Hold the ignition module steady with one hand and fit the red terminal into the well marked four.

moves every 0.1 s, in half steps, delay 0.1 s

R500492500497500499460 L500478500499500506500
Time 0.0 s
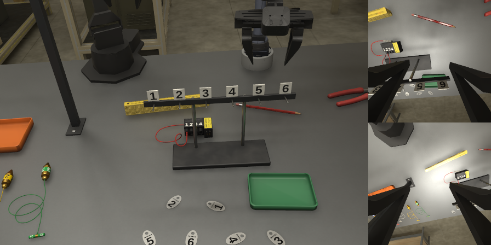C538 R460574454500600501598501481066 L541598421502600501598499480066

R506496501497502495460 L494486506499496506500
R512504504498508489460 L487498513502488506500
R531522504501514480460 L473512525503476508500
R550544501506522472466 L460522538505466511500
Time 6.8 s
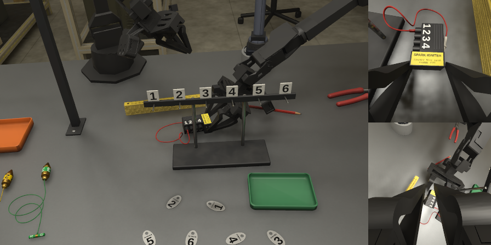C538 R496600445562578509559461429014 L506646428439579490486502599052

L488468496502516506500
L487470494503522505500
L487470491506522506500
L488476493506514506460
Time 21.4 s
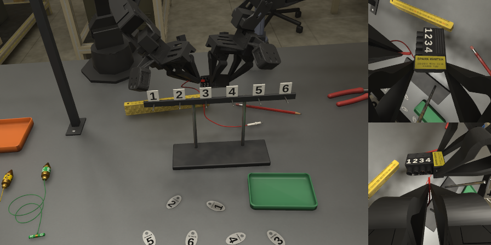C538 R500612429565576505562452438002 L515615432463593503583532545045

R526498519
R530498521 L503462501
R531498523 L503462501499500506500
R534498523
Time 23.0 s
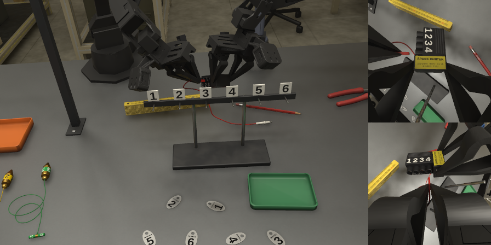C538 R501612429565576505561452437002 L515615432463593503583531545045

hold
hold
L493462497497500509500
hold
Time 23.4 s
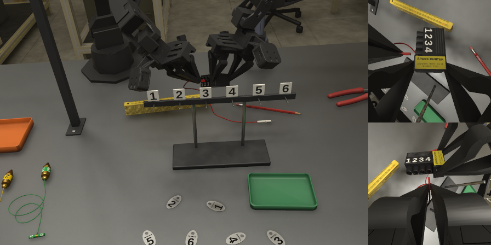C538 R501612429565576505561452437002 L515615432463593503583532545045

hold
hold
R532498527503492498500 L500464500497500507500
R530498524 L504466502499500503500
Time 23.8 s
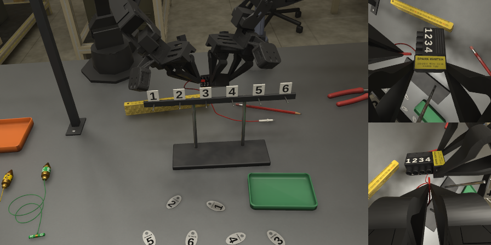C538 R501612429565576505561452437002 L515615432463593503583532545045

R533498526 L507468503
R537498531504492500500 L509468503500502500500
R541498533 L507468503
R542498535506490498500 L506466501499500503500
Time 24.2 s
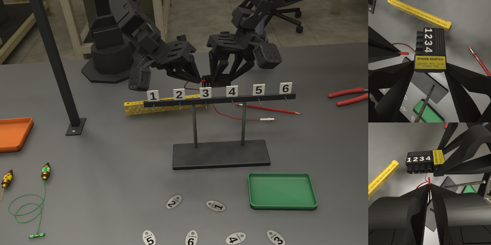C538 R501612429565576505561452437002 L516615432465594504584530545045

hold
L500464500499500506500
R542498535
hold
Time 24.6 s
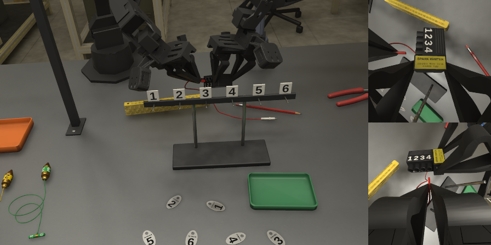C538 R501612429564576505561452437002 L517616432466594504585528545045

hold
hold
R536498529503490498500 L493462497498500508500
R532498527 L491460497498498511500
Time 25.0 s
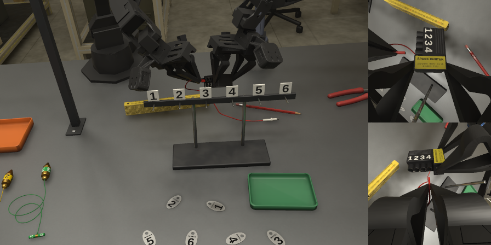C538 R501612429565576505561452437002 L517616432466594504585528545045

R535498528501488497500 L487460494
R538496530 L485458495497496514500
R541496533502486496500 L487460494
R542496532 L487462494
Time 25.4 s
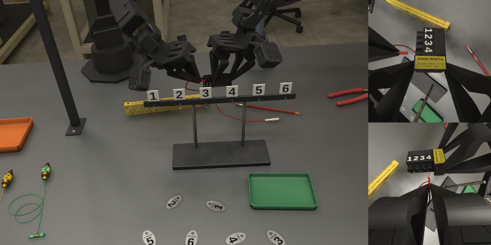C538 R501612429565576505561452437002 L516615432465594504584530546045

R543496534 L491462497498498511500
hold
hold
hold
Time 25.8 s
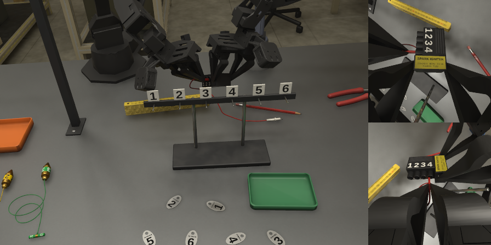C538 R503612432564576508563453439002 L516615432464593503584530546045

L492462495
hold
R525490517500494496500 L496464498498498508500
L502466499500498504500
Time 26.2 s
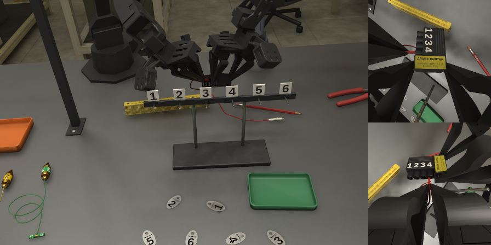C538 R503612432564576508563453438002 L516615432464593503584530546045

R527490516 L504466500499498503500
R526490514498494494500 L504466500501496502500
R517490508 L503466498
hold
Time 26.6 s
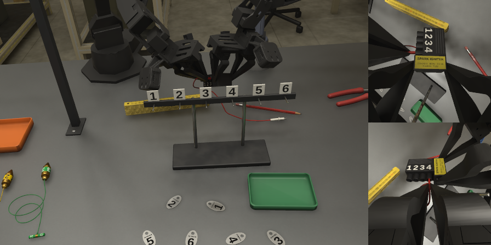C538 R505612433565575509564452440002 L517615433466594504584528546045

hold
hold
hold
hold
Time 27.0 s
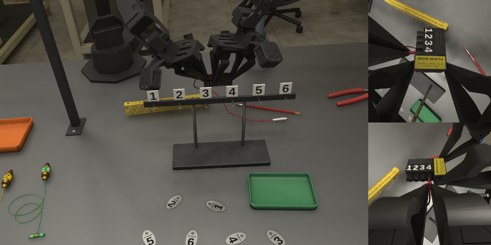C538 R505612433565575509564452440002 L517615433467594505584528547045

hold
hold
hold
hold
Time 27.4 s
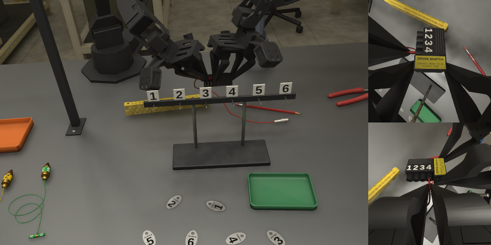C538 R505612433565575509564452440002 L517615433467594505584528547045

hold
hold
hold
hold
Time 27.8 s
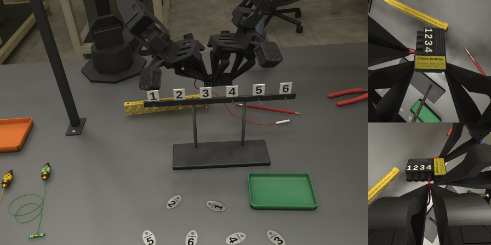C538 R505612433565575509564452440002 L517615433467594505584528547045

hold
hold
hold
hold
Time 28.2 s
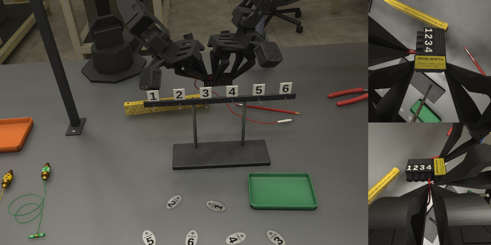C538 R505612433565575509564452440002 L517615433467594505584528547045

hold
hold
hold
hold
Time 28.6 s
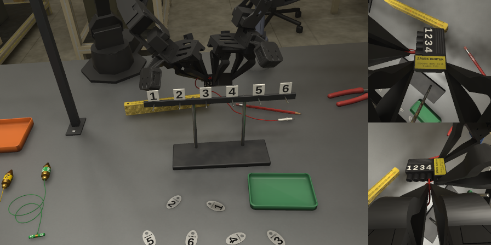C538 R505612433565575509564452440002 L517615433467594505584528547045

hold
hold
hold
hold
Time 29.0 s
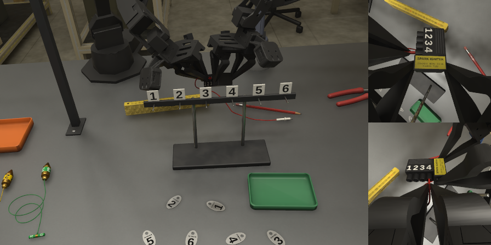C538 R505612433565575509564452440002 L517615433467594505584528547045

hold
R507482507498502497500 L497458502498498508500
R505474511497504495500 L496450512498498511500
R506468520496506493500 L497444521
R506464527495506492500 L500438529
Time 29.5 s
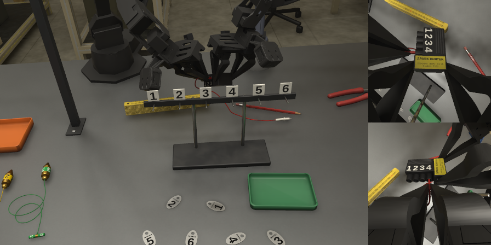C538 R505612433566575509563452439002 L517615433467594505584527547045

R507460526 L500436526
R507464522495504492500 L501440523
R507468515
L498448508
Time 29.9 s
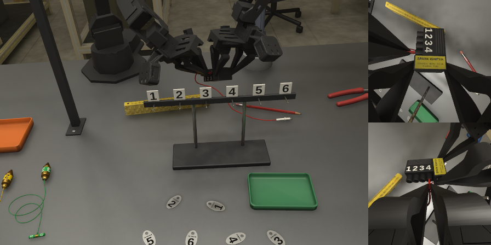C538 R505611437567574508561451437002 L517614437466594505584528547045

hold
hold
hold
hold
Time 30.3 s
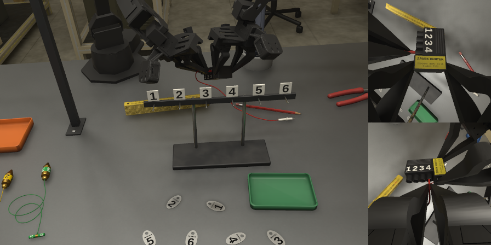C538 R506610438568573507560451437002 L517613438466594505584528547045

hold
hold
R521478518497496495500 L495444489497496514500
R533480533500492496500 L493436474495490518500
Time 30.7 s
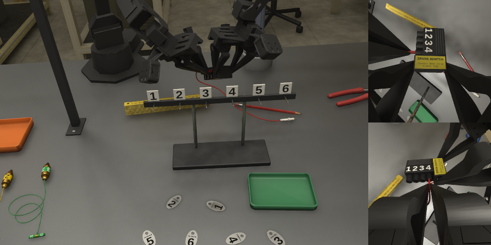C538 R506610438568573507560451437002 L517613438466594505584528547045

R549482550501488494500 L490426459495486522500
R561484565503484493500 L490418444495480525500
R570484579505480492500 L491410434494478528500
R578486588507476493500 L492406424494474528500
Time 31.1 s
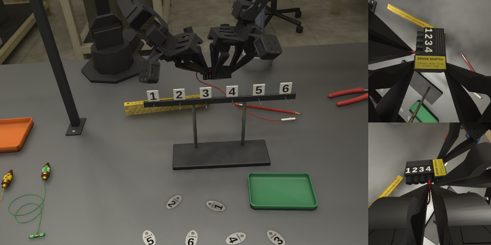C538 R506610438568573507560451436002 L516613438465594504583529548045

R581484593507474493500 L494404421494474528500
R585484595 L496402419494472528500
L495402418
R583484592 L497404421494474528500
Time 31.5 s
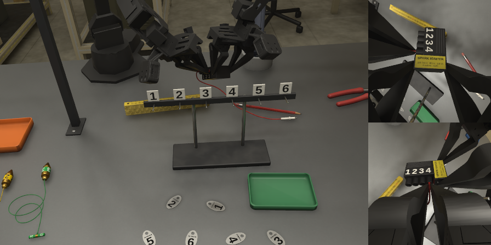C538 R506611438568573507559452435002 L516613437464593504582530548045

R566482569500478493500 L498416442495480522500
R546480542497486495500 L503432467495490515500
R520476513492494495500 L508448497497500507500
R499474487489502498500 L514462522500508500500
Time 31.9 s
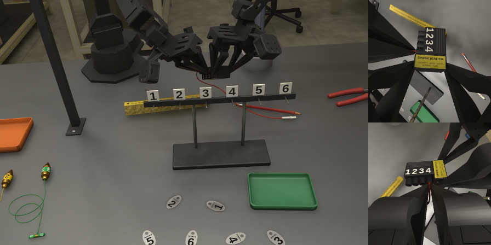C538 R506611438568573507559452435002 L516613437464593504582530548045

R493474481489504498500 L513466527500510500500
hold
R494474487491502497500 L501460513499506506500
R504474495492500495500 L498456504498502508500
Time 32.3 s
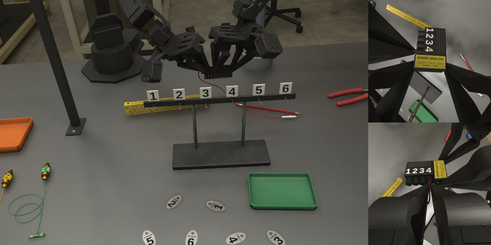C538 R507611439568573507560451436002 L517613438466594504584528547045

R505476497 L497454502
L496454500497500509500
hold
hold
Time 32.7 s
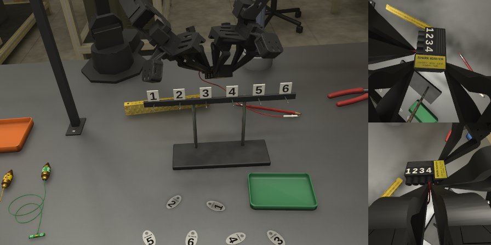C538 R507611439568573507560451437002 L518613438466594505584528547045

R503476498495500496500
hold
hold
hold
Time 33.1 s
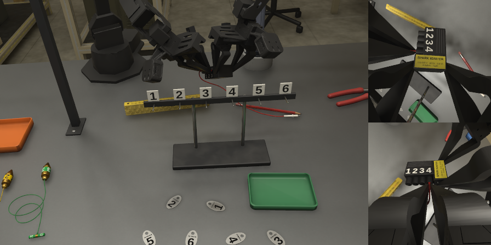C538 R507611439568573507560451437002 L518613438466594504584528547045

hold
hold
hold
hold
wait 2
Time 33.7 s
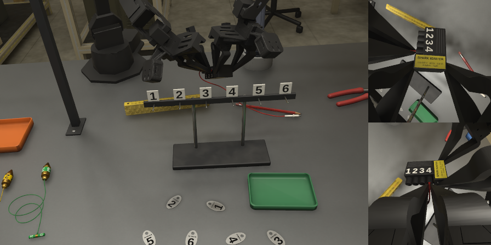C538 R507611439568573507560451437002 L518613438466594504584528547045

hold
R503474498495500496510
R502474496
R502472496
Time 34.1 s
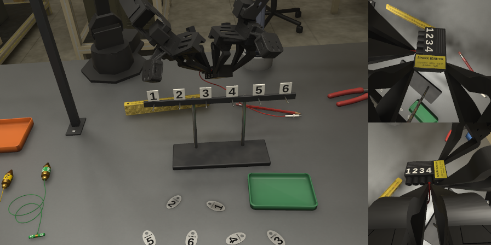C538 R507611439568573507560451437003 L518613438466594504584528547045

R500468496
R494458494492500495500
R487448491
R476434492 L493458500500494512500
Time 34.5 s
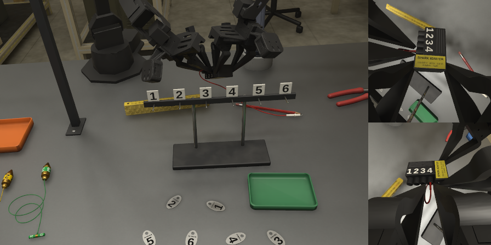C538 R507610439568573508560451436012 L518613438466594504584528547045

R467426493 L492464498505484516500
R463422498 L488472496509474518500
R463426502 L487478491513464520500
R469440511494500499500 L484478486515456524500
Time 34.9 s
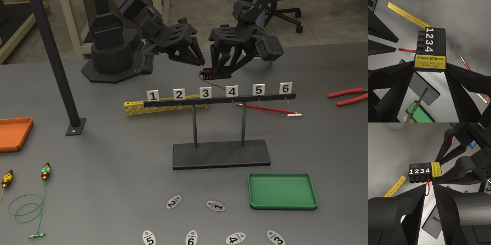C538 R502604439568573507559451437012 L517614438464593505580528553045

R475454516497500499500 L483482485518450524500
R485466517 L480500484520448523500
R492472517 L478516484520448520500
L475520483522448519500
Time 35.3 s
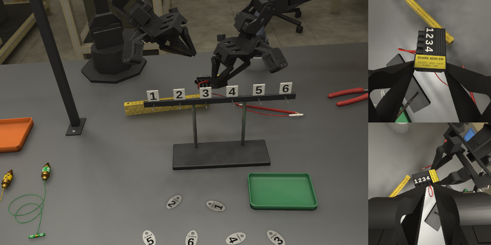C538 R498599441568573507560451436012 L515620437457590504561525575045

L472524482522448519500
L469534485522448519500
R499482506496498498500 L466542484521448518500
L464548485521448518500
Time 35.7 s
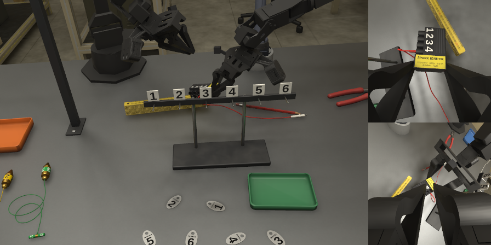C538 R498599442568573507560451436012 L511626435449586501534519592045

R500482504 L464554485521450518500
L468556487519454519500
L474554486518458517500
L482546483514462515500
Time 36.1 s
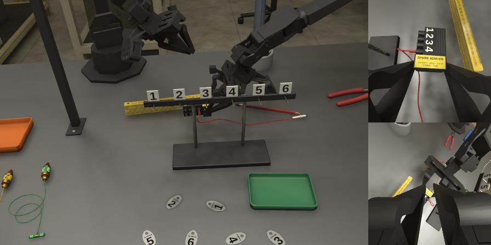C538 R497599442568573508560452436012 L506636432443582496504507600045

L490538480511468514500
L494526483508476512500
L496514486505484508500
L498512489503490505500
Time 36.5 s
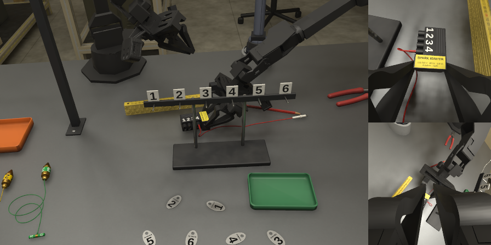C538 R497599442568573508560452436012 L504644430439578491484499599045

L502512492
hold
hold
hold
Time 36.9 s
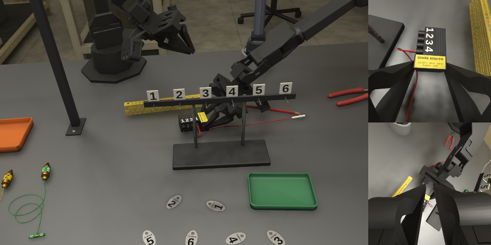C538 R497599442568573508560452436012 L503644429437577490481498598045

L506512494502496499511
hold
hold
L502500492500498500500
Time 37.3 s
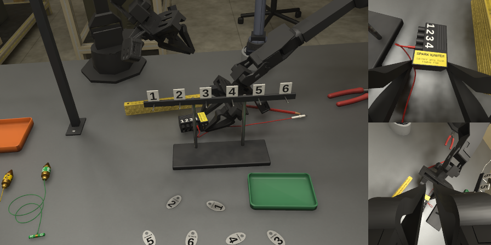C538 R497599442568573508560452436012 L504646429437577490481497598055

L500482496501498502500
L494444502499500506500
L492412505498500508500
L494388506
L495368508
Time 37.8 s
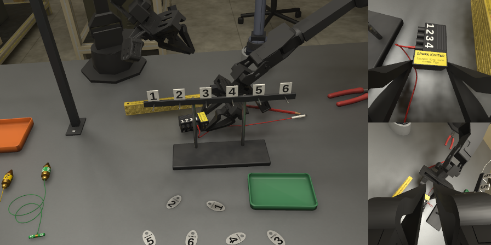C538 R497599442568573508560452436012 L504645430438578490480497598056

L500362507496502512500
L505368504
L509380499
L509398496
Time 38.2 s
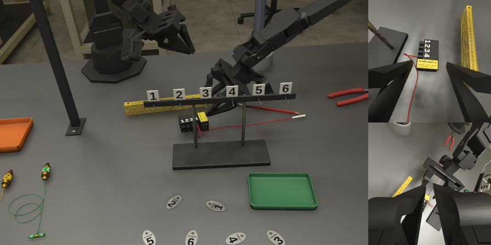C538 R497599442568573508560452436012 L505633430437577490481497598056

L510414493
L507428493
L505438492
hold
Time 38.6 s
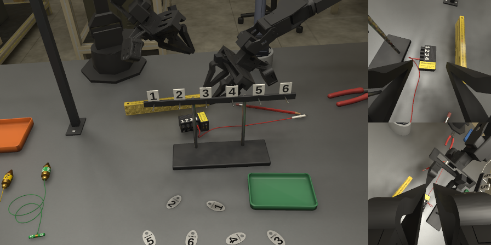C538 R497599442568573508560452436012 L507625431437577490481497598056

hold
hold
hold
hold
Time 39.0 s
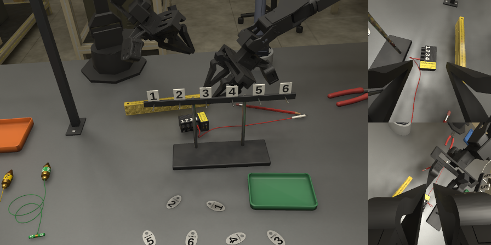C538 R497599442568573508560452436012 L507625430437577490481497598056

hold
hold
hold
hold
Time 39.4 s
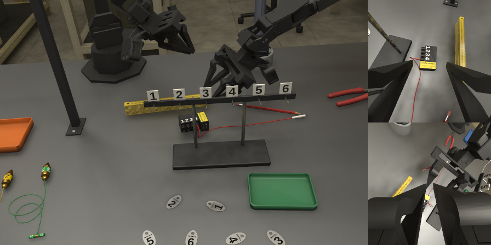C538 R497599442568573508560452436012 L507625430437577490481497598056

done
